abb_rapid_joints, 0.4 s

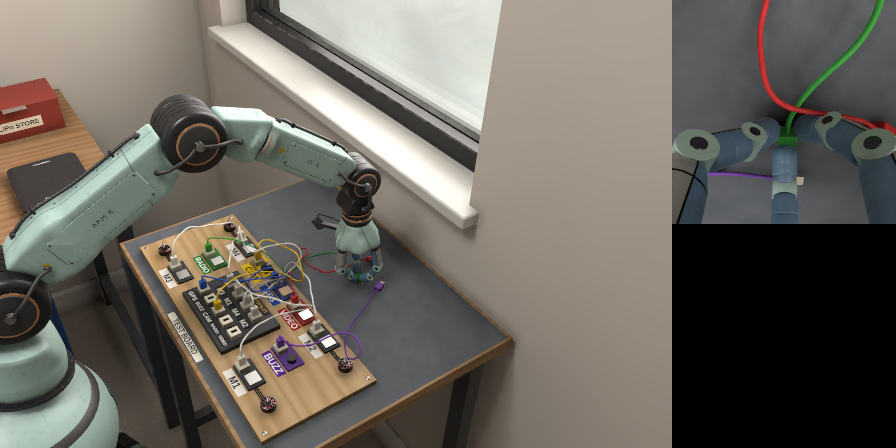R joints 26 45 72 4 53 -9, 536 -276 20, 1 -3 -100, 95 -32 2, 12, tips 0 -12 146, 14 9 147, -12 7 145. Torso joints 228. Base. Camera -310 -828 934, 64 46 -61, 59 -81 0
MoveAbsJ [25.7,45.1,71.6,3.5,53.3,-8.6], vmax, fine, tool0;
g_MoveTo 11.9;
Set_thumb [0.0,-11.7,146.3];
Set_index [14.0,8.7,146.9];
Set_middle [-11.6,7.4,145.4];
Set_torso [227.5];
Set_base [0.0,0.0,0.0];

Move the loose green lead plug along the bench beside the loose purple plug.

MoveAbsJ [25.4,45.2,72.2,3.5,52.6,-8.4], vmax, fine, tool0;
g_MoveTo 0.0;
Set_thumb [0.0,-13.7,145.3];
Set_index [11.0,6.7,145.0];
Set_middle [-11.7,6.4,144.4];
